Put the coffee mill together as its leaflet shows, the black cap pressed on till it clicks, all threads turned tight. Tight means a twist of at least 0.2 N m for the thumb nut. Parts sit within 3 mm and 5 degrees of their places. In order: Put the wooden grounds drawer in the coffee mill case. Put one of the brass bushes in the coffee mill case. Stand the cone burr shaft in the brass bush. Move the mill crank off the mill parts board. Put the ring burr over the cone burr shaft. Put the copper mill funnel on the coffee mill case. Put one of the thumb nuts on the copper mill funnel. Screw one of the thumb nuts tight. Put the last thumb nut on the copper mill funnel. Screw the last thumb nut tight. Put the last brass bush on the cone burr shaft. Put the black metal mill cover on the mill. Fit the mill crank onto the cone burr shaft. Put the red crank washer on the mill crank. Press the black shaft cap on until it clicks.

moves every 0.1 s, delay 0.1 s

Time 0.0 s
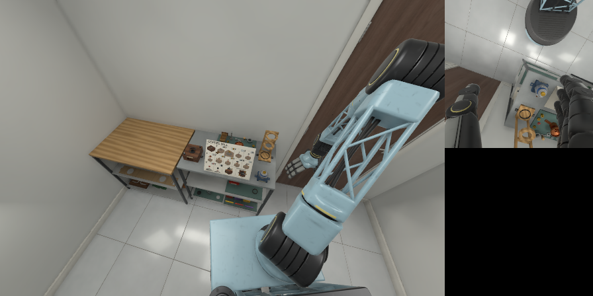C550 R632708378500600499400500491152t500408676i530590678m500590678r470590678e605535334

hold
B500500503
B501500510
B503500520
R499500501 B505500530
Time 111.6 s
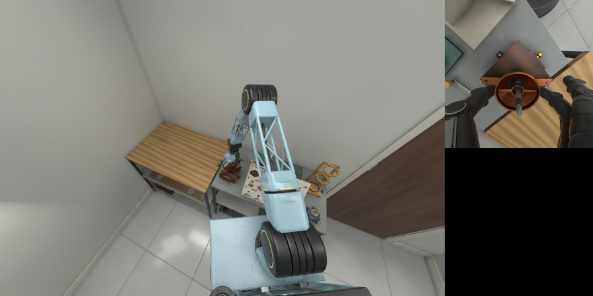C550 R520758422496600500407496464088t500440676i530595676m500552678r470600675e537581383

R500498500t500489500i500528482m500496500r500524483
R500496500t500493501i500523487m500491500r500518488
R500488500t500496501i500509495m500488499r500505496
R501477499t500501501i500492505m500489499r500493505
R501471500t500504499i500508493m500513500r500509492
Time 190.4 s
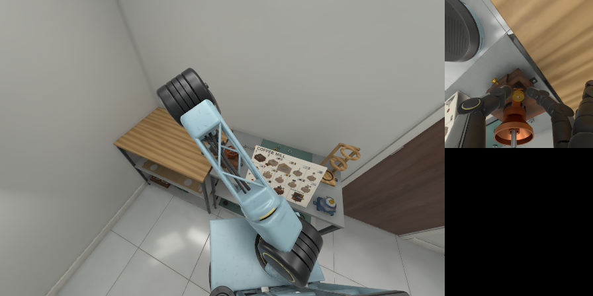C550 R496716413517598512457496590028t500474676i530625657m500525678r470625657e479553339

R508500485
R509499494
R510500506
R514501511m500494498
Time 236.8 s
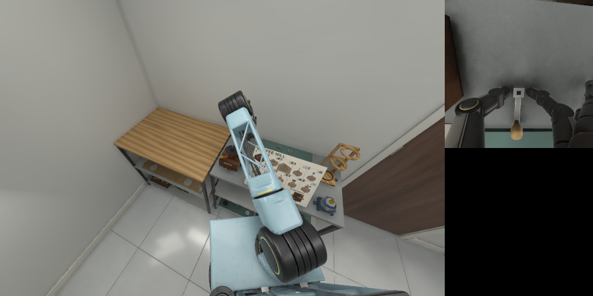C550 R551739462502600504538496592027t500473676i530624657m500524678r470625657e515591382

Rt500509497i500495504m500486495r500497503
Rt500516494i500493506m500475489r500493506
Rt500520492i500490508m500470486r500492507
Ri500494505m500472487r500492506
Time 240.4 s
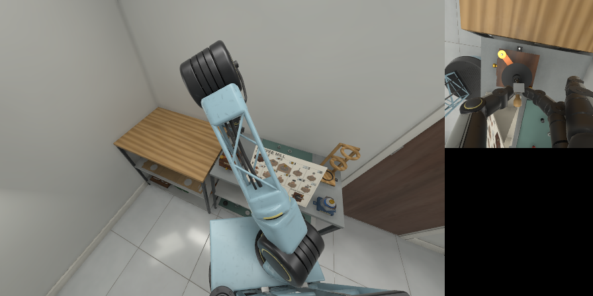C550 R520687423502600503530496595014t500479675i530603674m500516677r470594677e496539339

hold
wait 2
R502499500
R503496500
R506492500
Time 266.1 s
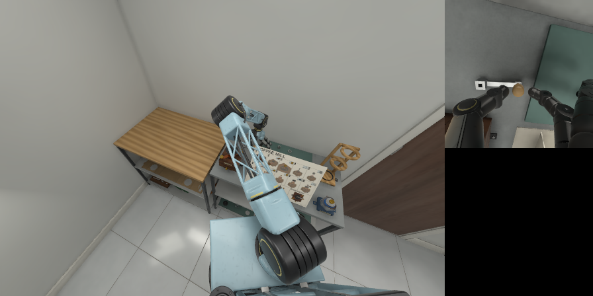C550 R569732455504600499596496473038t500468675i530622659m500529678r470624657e508597381

hold
hold
hold
hold
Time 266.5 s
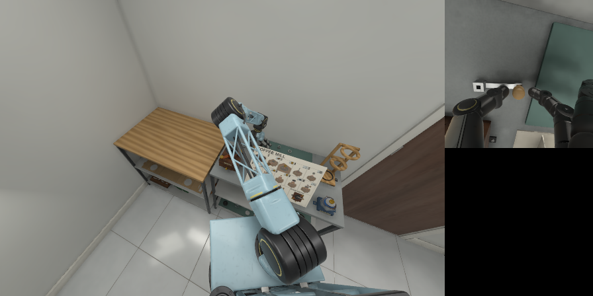C550 R569734455504600499596496473038t500468675i530622659m500529678r470624657e508599381

Rt500503500i500503497m500497500
Rt500506500m500493500
Rt500509500m500490500
Rt500504500m500498500
Rt500505499i500502498m500492498r500498502
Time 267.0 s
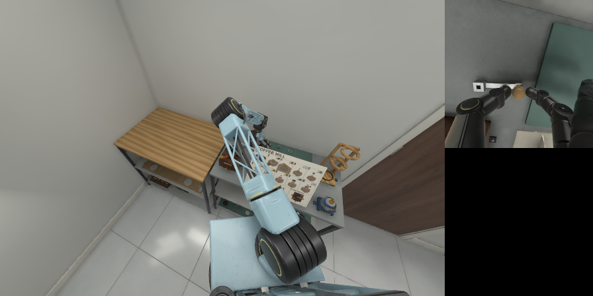C550 R569734455504600499596496473025t500474675i530621660m500522678r470624657e508598381

Rt500512496i500499501m500481493r500495505
Rt500519493i500496504m500471487r500493506
Rt500520492i500493505m500472487r500492506
Rt500520492i500492506m500472487r500492506
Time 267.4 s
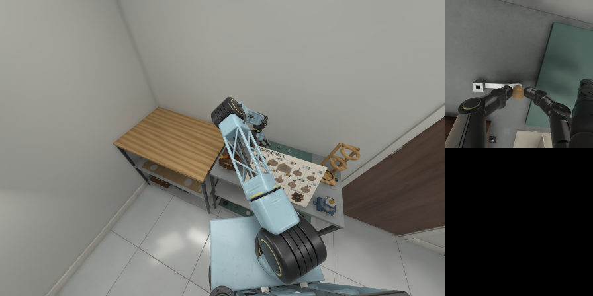C550 R569734455504600499596496473018t500477675i530618663m500518677r470619662e508598381

Ri500492506r500492506
Ri500492505r500492505
Ri500494504r500492505
Rr500492505
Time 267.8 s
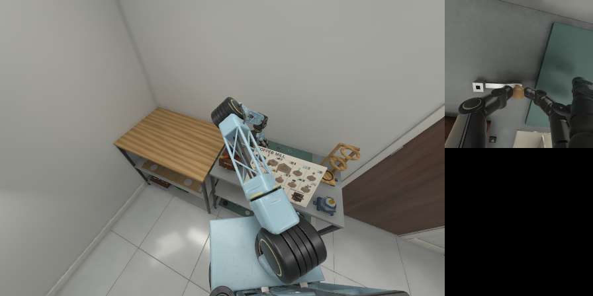C550 R569734455504600499596496473018t500477675i530607670m500519677r470609669e508599381

R500499500i500496502r500492505
R500497500i500497502r500492505
R500494500
R500491499i500497501r500497501
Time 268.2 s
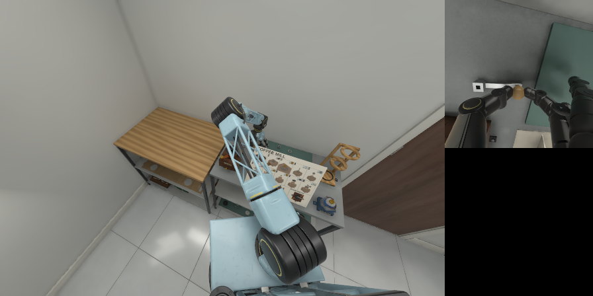C550 R569733455504600499596496473018t500477675i530604673m500519677r470600674e508598381

R500491500i500499500r500499500
R500493500
R500496500i500497502r500497501
hold
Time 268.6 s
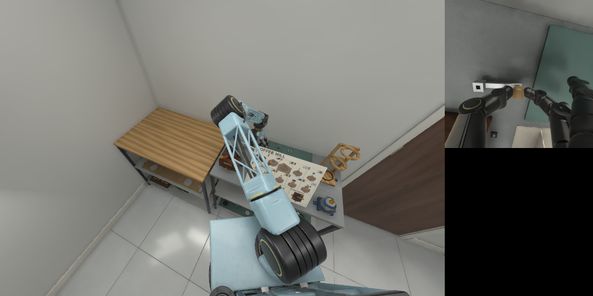C550 R569730455504600499596496473018t500477675i530602673m500519677r470598675e508596380

hold
Ri500499500
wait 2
R500498500500498500500i500498500
R500494500500497500500
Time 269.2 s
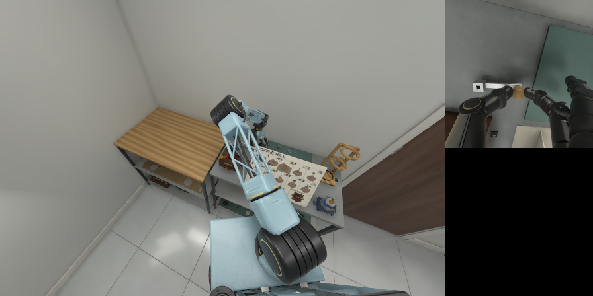C550 R569730455504600499596496473018t500477675i530599675m500519677r470595676e508596380

R500486500500493500500i500496501
R500477500500487500500
R499467499500482500500e499475492
R497462498500479500500
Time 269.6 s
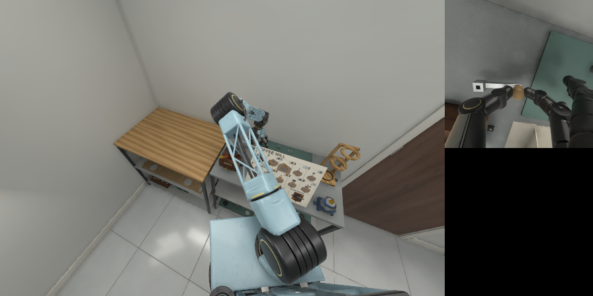C550 R569724455504600500599496485018t500477675i530595676m500519677r470595676e508591379

R493459498500477500500
R489459498499476500500
R484462496499475500500
R479466495499475500500e493471483
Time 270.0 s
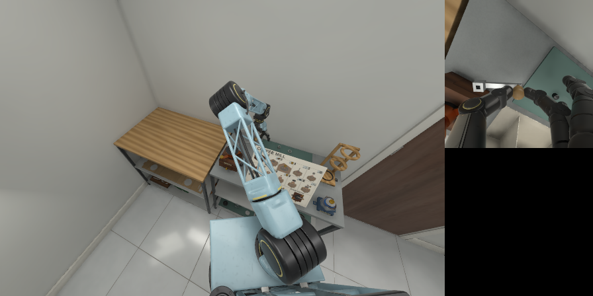C550 R566708454504600501598496518018t500477675i530594676m500518677r470595676e508577373

R477471494499476500500e492475483
R477476495499476500500e494477484
R474479494499476501500e495477483
R470480493499476501500
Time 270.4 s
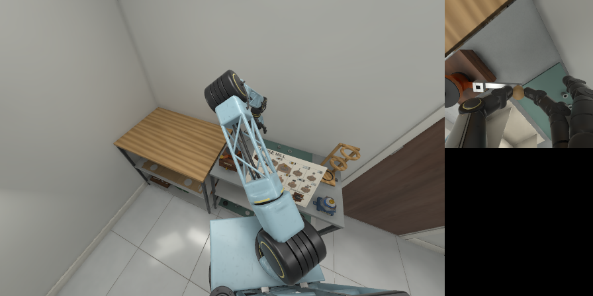C550 R557695452504600502585496553018t500477675i530594676m500518677r470595676e505565366

R466480491499476500500
R463481490500477500500
R462481491500477500500
R463482491499477500500e491483481
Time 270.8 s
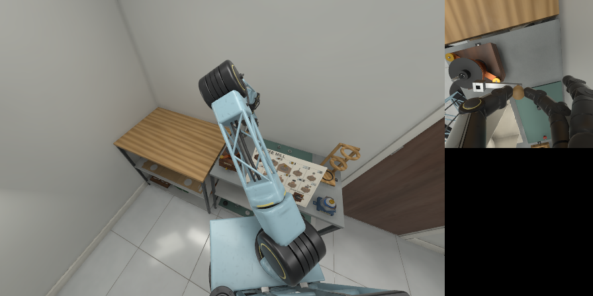C550 R543687448502600503561496579018t500477675i530594676m500519677r470595676e502554357

R467483492499479500500e492486483
R471486493499482500500
R479491495499487501500
R488497497499492501500
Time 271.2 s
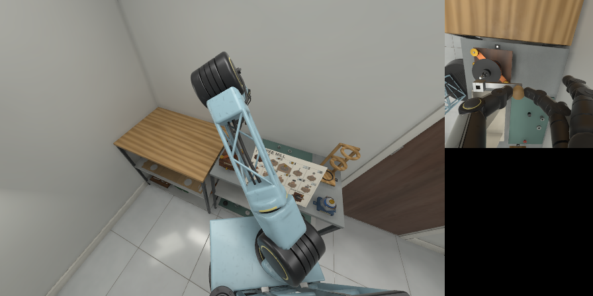C550 R529679445502600503533496594018t500477675i530594676m500518677r470595676e499547349

R495501499
R499502500500499500500
hold
hold
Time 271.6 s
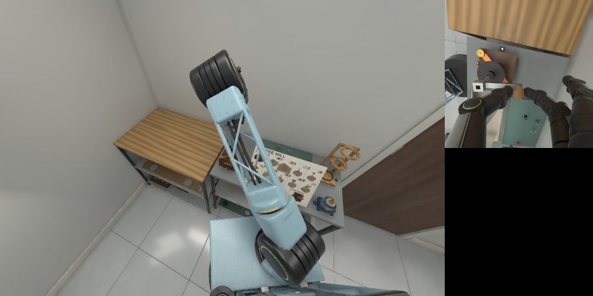C550 R525679444501600503526497597018t500477675i530594676m500518677r470595676e499546349

hold
hold
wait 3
R500502499
R500504499
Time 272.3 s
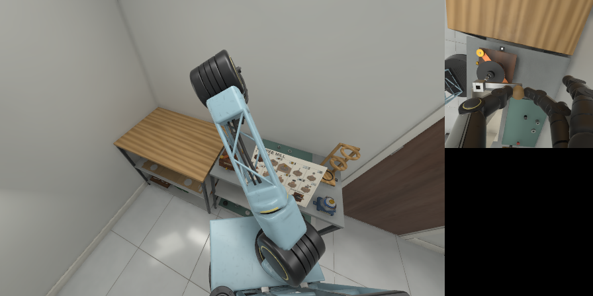C550 R525679444501600503526497597018t500477675i530594676m500519677r470595676e499546349

R500508499501500501500
R500511499501501501500
R501512499
R500511499
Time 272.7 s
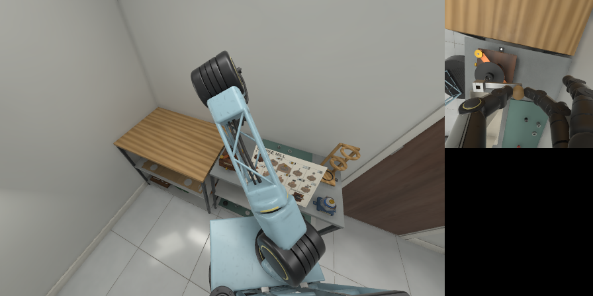C550 R525683444500600504527496596018t500477675i530594676m500519677r470595676e499547350

R500509500
R500508500
R500506500
R500504500
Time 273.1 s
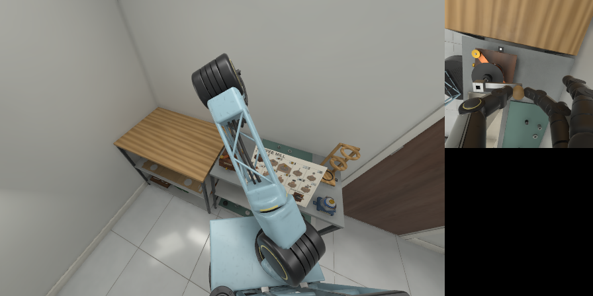C550 R525687444500600503527497596018t500477675i530594676m500519677r470595676e499549351

R500502500501500500500
hold
hold
hold
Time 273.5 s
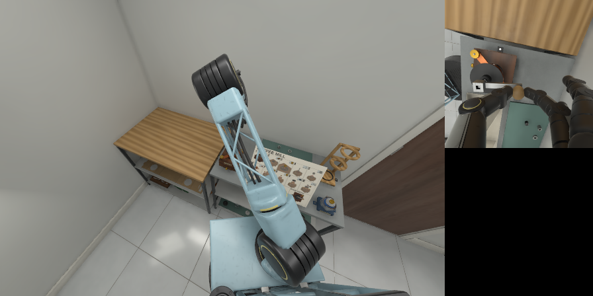C550 R525688444500600504527496596018t500477675i530594676m500519677r470595676e499550352

hold
R500500500
R500502500
R500505500
R500507500
R500509500
R500509499e497506504
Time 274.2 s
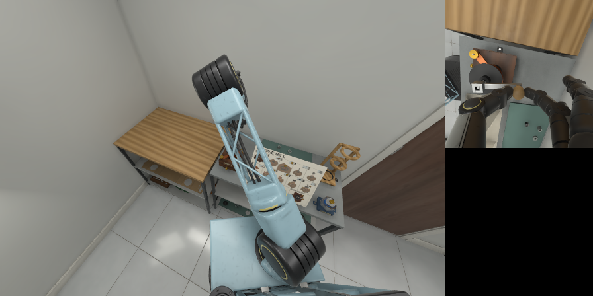C550 R525690444500600504527496596018t500478675i530594676m500519677r470595676e499550352

R500507499
R500505499t500516494
R500505498
hold
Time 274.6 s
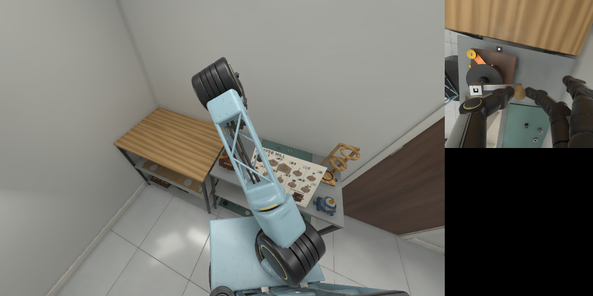C550 R525692444500600504527496596018t500480673i530594676m500521678r470595676e499552354

hold
R499502498
R499500498
R500499498
R500498498m500467485
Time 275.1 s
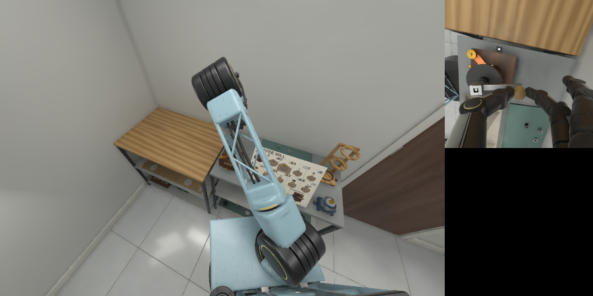C550 R525692444500600504527496596018t500480674i530594676m500521678r470595676e499552353

hold
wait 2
Rt500508498m500483494
Rt500501500m500499500
Rt500499500m500501500
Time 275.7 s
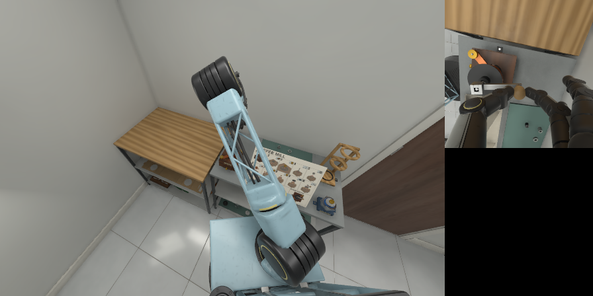C550 R525691444500600504527496596019t500479674i530594676m500521678r470595676e499551353

hold
Rt500499499m500499499
Rt500498500i500502499m500500499r500502499
Rt500494500i500504498m500504499r500504498
Rt500491501i500514493m500507499r500515492
Ri500522488m500506500r500517490
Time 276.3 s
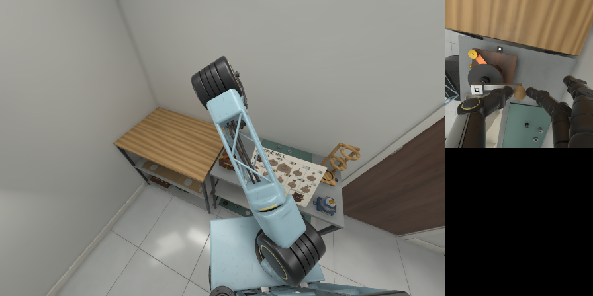C550 R525692443500600504527496596027t500475674i530597675m500526678r470597675e499551353

Rt500495501i500520488m500503500r500516490
Ri500514490r500515490
Ri500509493r500511492
Rt500499501i500506495r500508493
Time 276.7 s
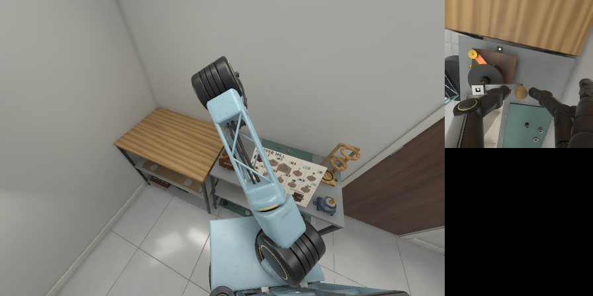C550 R525692443500600504527496596037t500469675i530619662m500530678r470618662e499551353

Ri500504497r500504496
hold
Rr500502499
R501498502
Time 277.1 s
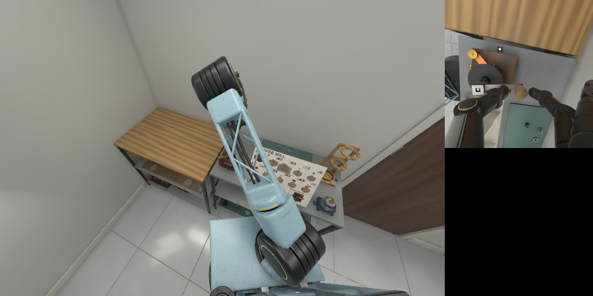C550 R525692443500600504527496596038t500468676i530624658m500530678r470624657e499551353

R501493503i500502498
R501485502i500502498
R500481499500497500500
R499482495500491500500
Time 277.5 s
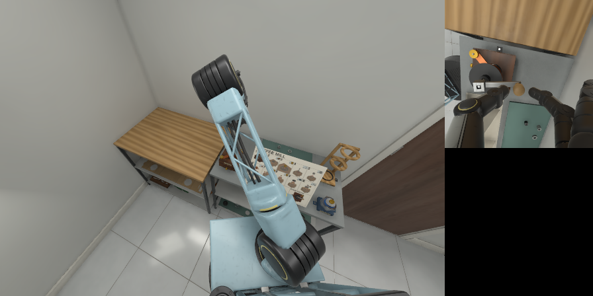C550 R525687444500600504526496596038t500468676i530623659m500530678r470625657e499550352

R497488491500483500500
R497495488500476500500e509487492
R497498486500471499500
R496500485500469499500
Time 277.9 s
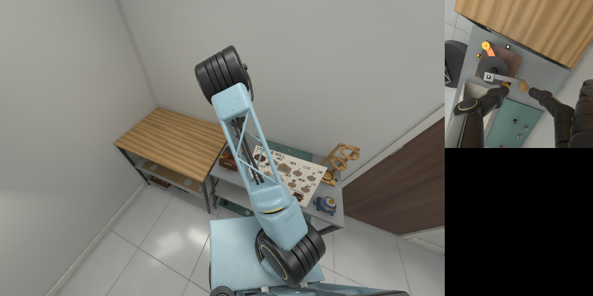C550 R524683440499600505498495600038t500468676i530623659m500530678r470625657e502544348

R496500484499469500500
R497501485499469500500i500503497
R497502485500469500500
R496502485500469500500
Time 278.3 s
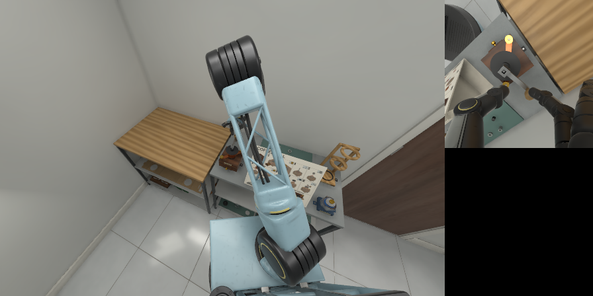C550 R523684434498600504452496588038t500468676i530623659m500530678r470625657e509538346

R496503483500469500500e512491496
R496504485500469500500
R495504485500470500500
R497504486500472500500
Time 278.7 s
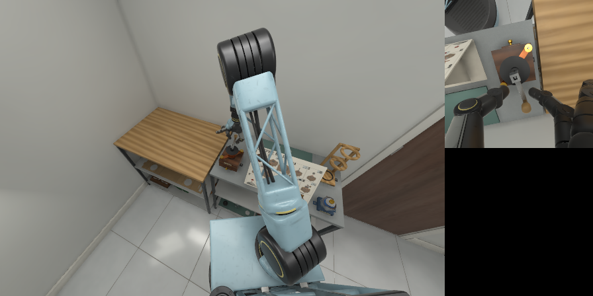C550 R521685427497600503418496557038t500468676i530622659m500530678r470625657e516534344

R498503488500478500500
R499502492500485500500
R499502495500491500500
R499501498500496500500
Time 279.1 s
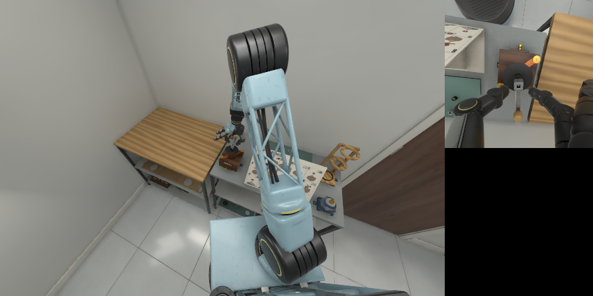C550 R520687422496600502405496530038t500468676i530622659m500530678r470625657e521531343

hold
hold
hold
hold
hold
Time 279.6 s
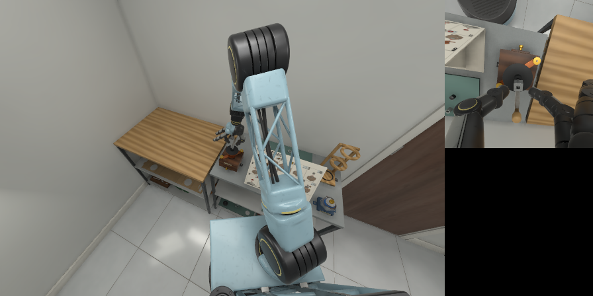C550 R520687422496600502404496528038t500468676i530622659m500530678r470625657e521531343

hold
R501501500499499500500
R501504501498499501500
R500509502497500502500
R500513502496500502500
R500514501497500501500
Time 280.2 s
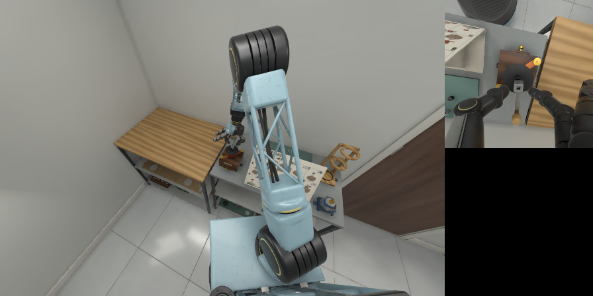C550 R520689423495600499404495527038t500468676i530622659m500530678r470625657e522533346

R500513501
R500509500
R500504500
hold
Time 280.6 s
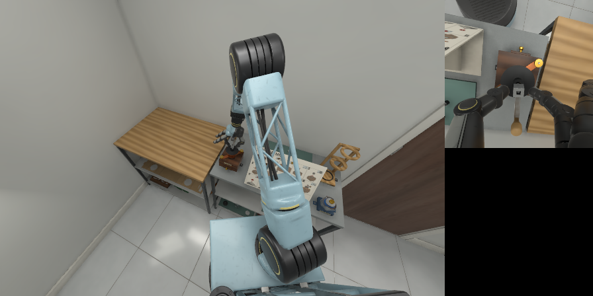C550 R520694423494600496404495528038t500468676i530622659m500530678r470625657e522537350

hold
Rt500502500i500502498m500499501
Rt500505500m500496501
Rt500509500m500492500
Rt500511500m500490500
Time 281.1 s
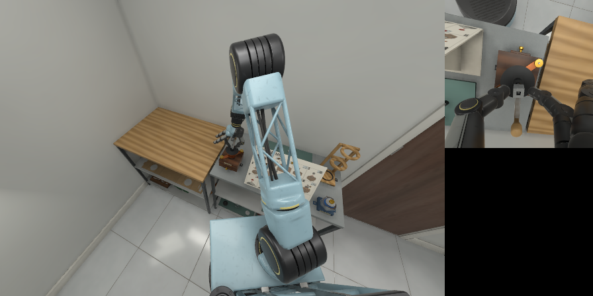C550 R520694423494600496404495528034t500471676i530622660m500528678r470625657e522537350

Rt500505500m500494500
Rt500505500m500495500
Rt500503499m500495498
Rt500509497i500500499m500486495r500497503
